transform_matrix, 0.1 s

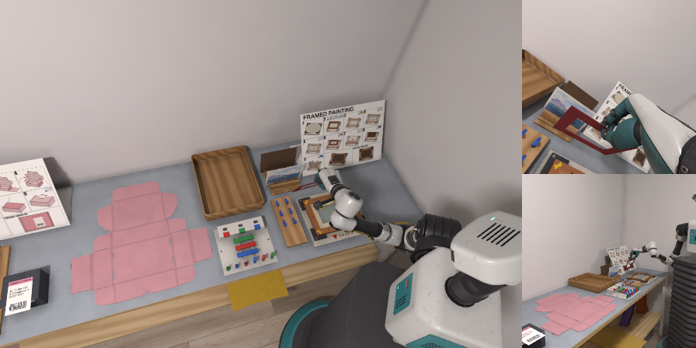R 362 -427 211, 26 -39 -88, 53 -71 47, 0, tips 15 39 124, 24 50 126, 6 52 125, -10 41 57, -22 41 51. Base. Camera 385 362 1292, 15 -55 -82, -94 -34 6
matrix: 0.807 0.531 0.257 0.362 0.590 -0.707 -0.391 -0.427 -0.026 0.467 -0.884 0.211; gripper: 0.000; thumb: 0.015 0.039 0.124; index: 0.024 0.050 0.126; middle: 0.006 0.052 0.125; ring: -0.010 0.041 0.057; little: -0.022 0.041 0.051
base: 0.000 0.000 0.000

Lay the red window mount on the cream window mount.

matrix: 0.810 0.494 0.317 0.310 0.586 -0.650 -0.484 -0.418 -0.033 0.577 -0.816 0.180; thumb: 0.016 0.051 0.120; index: 0.023 0.046 0.124; middle: 0.006 0.047 0.122; ring: -0.010 0.042 0.057; little: -0.021 0.041 0.051
